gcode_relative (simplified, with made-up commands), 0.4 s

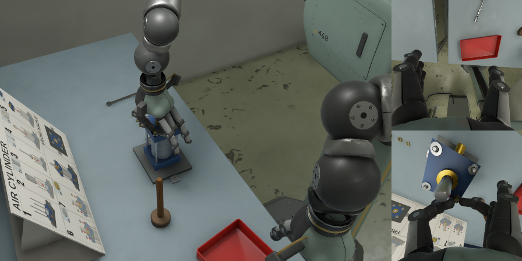R 549 -134 157, 0 0 -100, -51 86 1, 7, tips 0 -13 129, 23 82 144, 0 12 131, -23 78 145. L 537 402 340, 0 0 -100, 0 -100 0, 126, tips 0 76 145, 23 -74 147, 0 -74 147, -23 -74 147. Base. Camera 866 606 996, -35 -60 -72, -88 47 4

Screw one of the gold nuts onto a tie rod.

T1 G91 G1 X0.0 Y-0.5 Z0.1 A0.2 B-0.4 C40.8 S8.4
T1 M100 (index) 0.0 3.2 -2.1
T1 M100 (ring) 0.0 4.7 -1.6
